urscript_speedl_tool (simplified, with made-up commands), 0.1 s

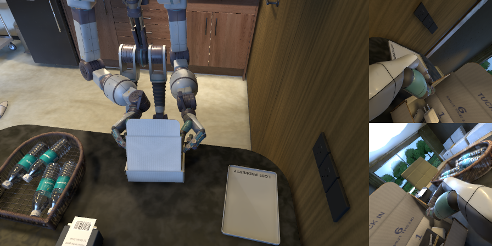R -224 793 681, 41 23 -88, -91 0 -42, 0, tips 21 48 154, 26 69 155, 9 55 79. L -4 790 669, -50 22 -84, -86 0 51, 0, tips 21 -46 153, 25 -67 155, 9 -55 80. Base. Camera 910, 0 70 72, 100 0 0

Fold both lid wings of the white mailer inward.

right: speedl(in_tool([-0.006, 0.000, -0.006, 0.00, 0.00, 0.00]), a=5)
right: rq_move(255)
right: set_thumb([0.000, 0.000, 0.000])
right: set_index([0.000, 0.000, 0.000])
right: set_middle([0.000, 0.000, 0.000])
left: speedl(in_tool([-0.010, 0.000, -0.001, -0.02, 0.01, 0.02]), a=5)
left: rq_move(255)
left: set_thumb([0.000, 0.000, 0.000])
left: set_index([0.000, 0.000, 0.000])
left: set_middle([0.000, 0.000, 0.000])
set_base([0.000, 0.000, 0.00])
